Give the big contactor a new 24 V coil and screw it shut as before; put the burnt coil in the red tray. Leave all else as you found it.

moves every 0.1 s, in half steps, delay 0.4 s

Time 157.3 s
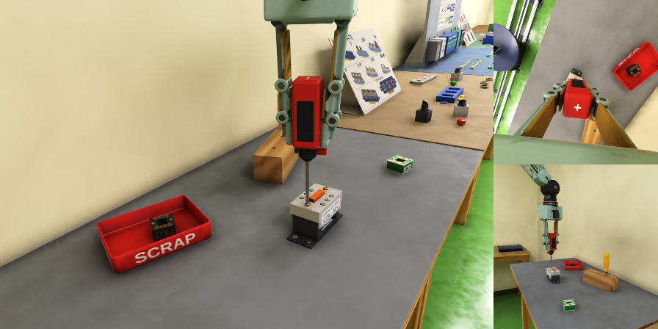C525 R523551384498600501406498534041e609395344

R485468591
R483482601
R483482601
R483486602
R484490603
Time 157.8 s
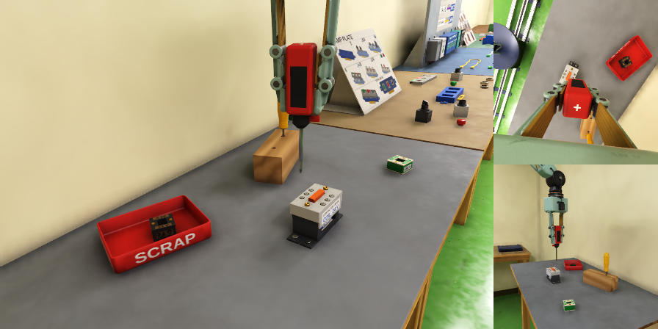C525 R520538398499600500406499535041e612395350

R484494603
R484500603
R483506602
R484514599
R487526579
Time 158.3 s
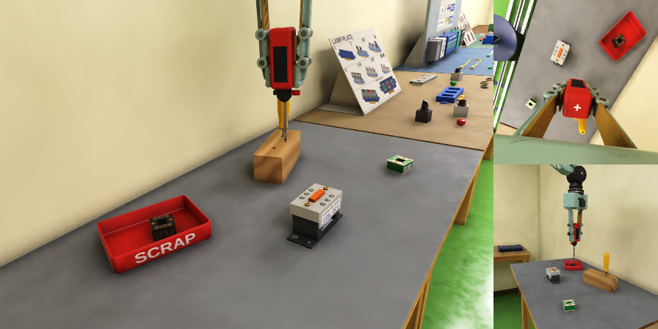C525 R516535423499600499406499535041e609405362

R490536554
R495532526
R498522506
R501512498
R501506498
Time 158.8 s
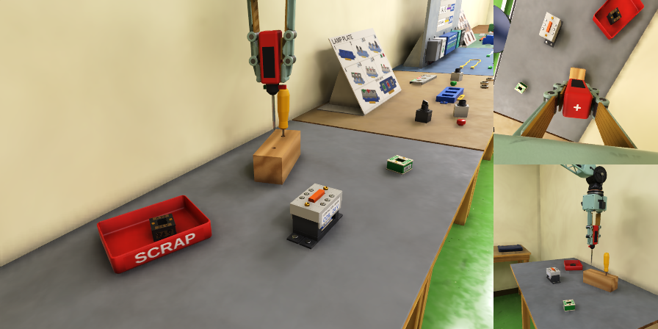C525 R513539449499600499406500535041e604423379

hold
hold
R502510501
R503522503
R503526503
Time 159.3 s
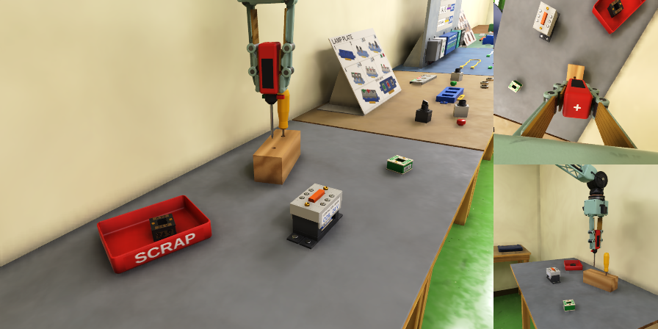C525 R512544450498600501406498535041e603426380

R502522501
R500528500500500500500
R500538500
R500546500
R501546498
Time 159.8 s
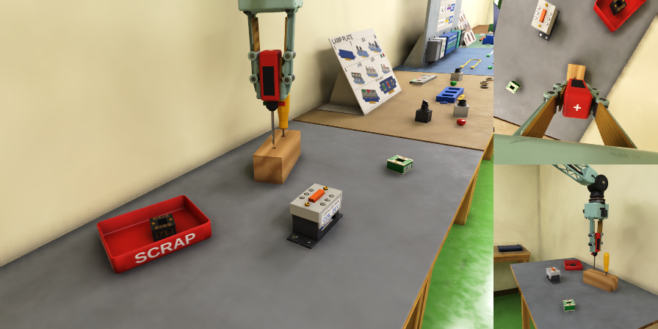C525 R513549451498600500406498535041e603428382

R500544500
R500538500
R500526500
R500514500
hold
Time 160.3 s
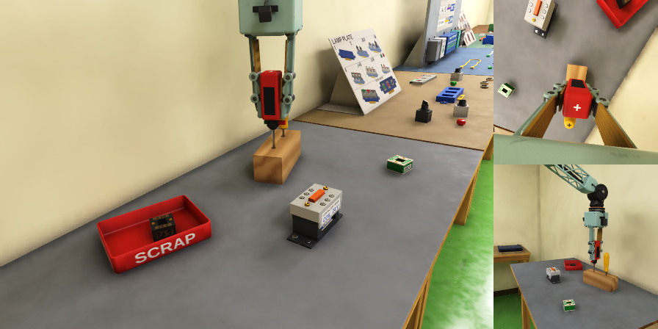C525 R513562451499600500406499535041e600433383

R500500500
hold
hold
R500500500500500500523
hold
hold
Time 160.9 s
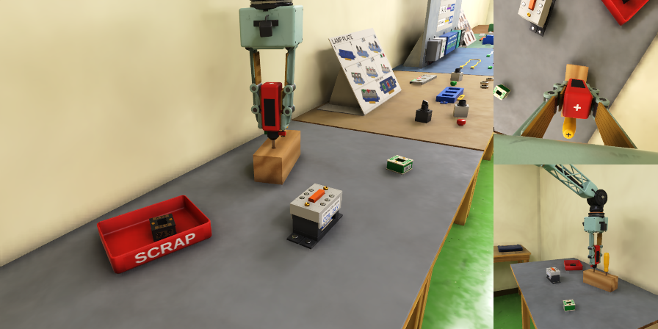C525 R513566451499600500406499535041e600435384

hold
hold
hold
R500474500
R500442500
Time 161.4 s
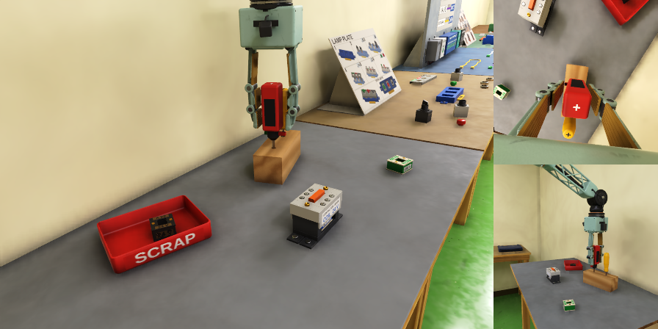C525 R512566451499600500406499535064e600435384

R503412499
R500400500
R500396500
R502398501498500499536
R510418495
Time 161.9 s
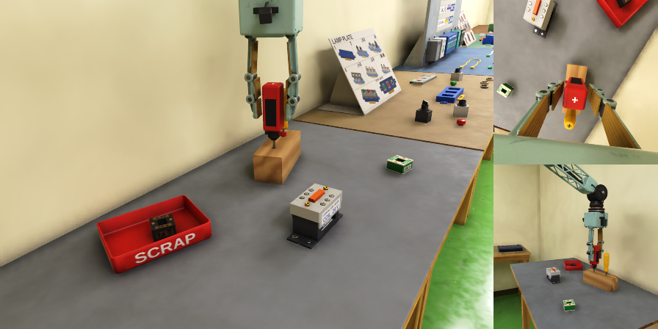C525 R513557451498600501406498535064e601432383

R521434489
R537452482
R546464479
R541478481
R528490487
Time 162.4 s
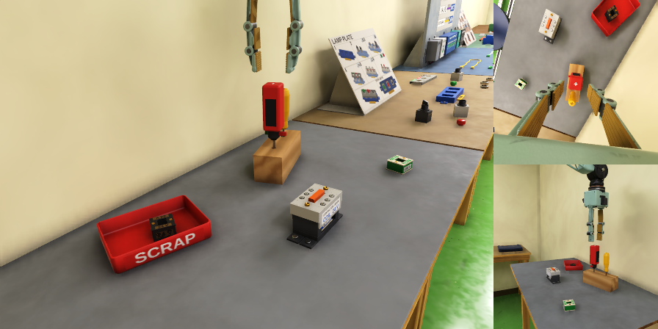C525 R514531450498600501406497535068e606421379

R514498492
hold
hold
hold
hold
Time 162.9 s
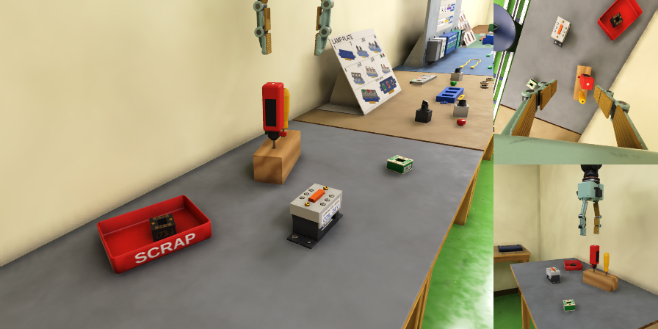C525 R524524446497600501406497535100e615408374

hold
hold
hold
hold
hold
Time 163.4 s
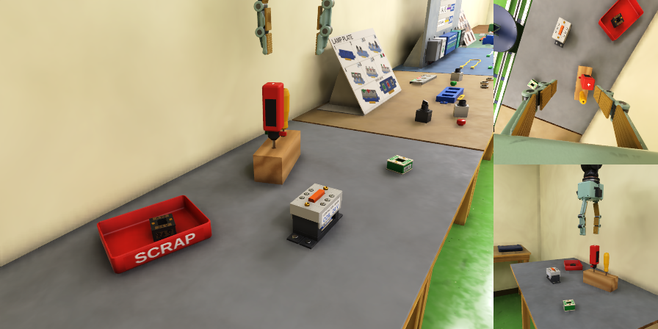C525 R524524445498600500406498535100e614408374

hold
hold
hold
hold
hold
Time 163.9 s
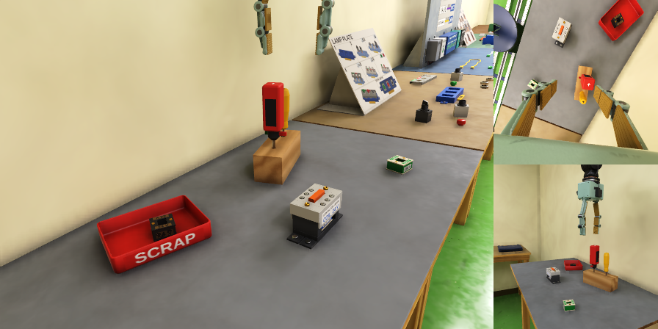C525 R524524445498600500406498535100e614408374

done
